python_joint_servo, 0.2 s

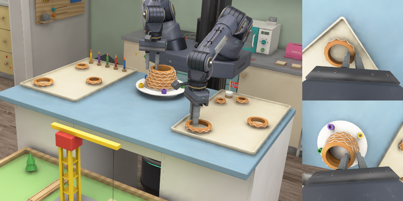R joints -22 46 7 90 -27 57 24, 477 -13 109, 0 0 -100, 34 -94 0, 27. L joints 8 71 2 34 -22 73 -41, 677 286 23, 0 0 -100, -64 -77 0, 14. Torso joints 460. Base. Camera 2039 865 704, -80 -45 -39, -50 86 5
right.servo_j([-0.381, 0.804, 0.116, 1.564, -0.477, 0.997, 0.423])
right.gripper.move(0.027)
left.servo_j([0.138, 1.241, 0.029, 0.601, -0.392, 1.275, -0.718])
left.gripper.move(0.014)
torso.move(0.460)
base.move(0.000, 0.000, 0.000)

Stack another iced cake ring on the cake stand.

right.servo_j([-0.381, 0.799, 0.118, 1.561, -0.475, 1.004, 0.421])
left.servo_j([0.137, 1.238, 0.029, 0.600, -0.391, 1.279, -0.719])
left.gripper.move(0.009)
